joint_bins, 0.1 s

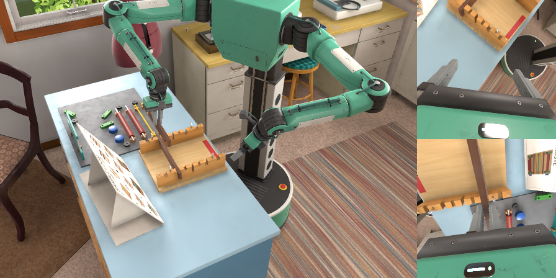R joints 97 37 -114 108 84 -71 13, 557 -164 186, 7 -4 -100, 85 -52 8, 11. L joints 76 61 -83 104 108 -67 -56, 562 245 236, -2 -53 -85, -100 4 1, 110. Torso joints 781. Base. Camera 1602 760 1267, -64 -41 -65, -54 84 0

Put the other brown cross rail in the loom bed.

124 119 130 128 127 128 137 0 128 128 128 128 128 128 128 255 128 128 128 128
